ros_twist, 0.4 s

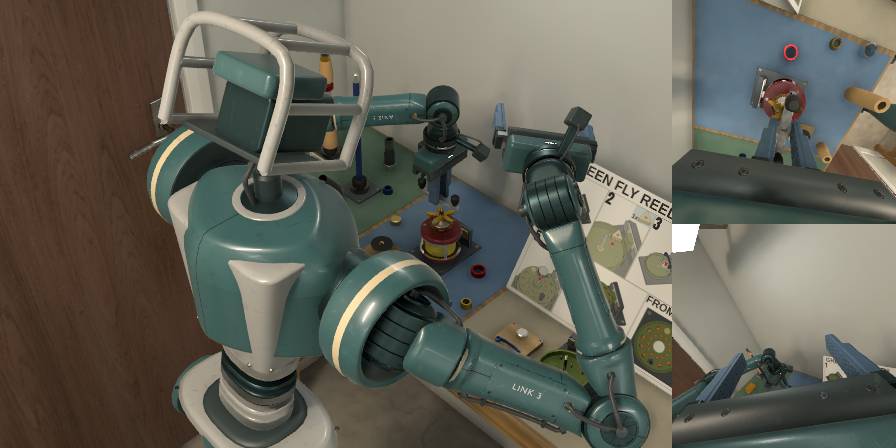R 410 -155 555, 72 69 -7, 68 -72 -14, 110. L 537 163 157, -1 0 -100, -100 -9 1, 19. Base. Camera -523 -843 1336, 47 60 -65, 76 -65 -4

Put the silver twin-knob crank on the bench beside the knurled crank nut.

right_twist: {linear: {x: 0.000, y: 0.000, z: 0.000}, angular: {x: 0.00, y: 0.00, z: 0.00}}
right_gripper: {position: 0.110}
left_twist: {linear: {x: -0.033, y: 0.177, z: 0.012}, angular: {x: 0.02, y: 0.00, z: 1.47}}
left_gripper: {position: 0.000}
cmd_vel: {linear: {x: 0.000, y: 0.000}, angular: {z: 0.000}}
